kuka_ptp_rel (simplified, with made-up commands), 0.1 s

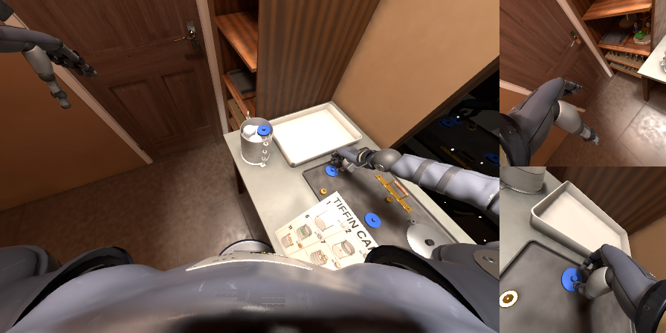R joints 46 74 -82 98 53 -24 27, 488 -380 855, 0 1 -100, 96 28 0, 15, tips 15 26 124, 15 68 125, 7 43 74, -10 41 66, -22 39 59. L joints 63 78 -30 113 78 -91 28, 480 401 1242, 0 0 -100, -100 0 0, 96, tips 15 12 123, 21 -106 124, 4 -106 125, -13 -107 122, -28 -104 102. Torso joints 789. Base. Camera 117 0 1484, 51 0 -86, 0 -100 0

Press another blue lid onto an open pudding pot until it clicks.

R: PTP_REL {A1 -0.03, A2 0.00, A3 0.04, A4 0.04, A5 -0.06, A6 -0.03, A7 0.05}
